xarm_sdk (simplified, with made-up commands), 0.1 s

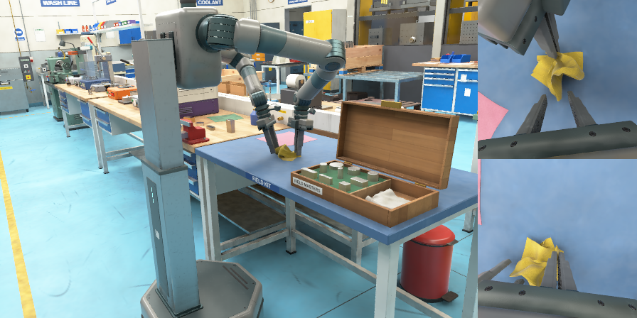R 517 -97 22, -12 0 -99, 4 -100 0, 4. L 457 3 27, 17 -24 -96, -82 -57 0, 50. Base. Camera -630 -1523 566, 48 83 -30, 86 -51 -5
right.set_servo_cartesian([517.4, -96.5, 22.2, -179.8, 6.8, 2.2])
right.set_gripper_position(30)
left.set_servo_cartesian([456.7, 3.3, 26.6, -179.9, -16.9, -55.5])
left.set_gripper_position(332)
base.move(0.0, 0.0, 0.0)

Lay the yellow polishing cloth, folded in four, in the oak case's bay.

right.set_servo_cartesian([517.3, -96.5, 21.4, -179.8, 6.8, 2.2])
right.set_gripper_position(0)
left.set_servo_cartesian([456.3, 3.2, 26.8, -179.9, -16.9, -55.5])
left.set_gripper_position(166)
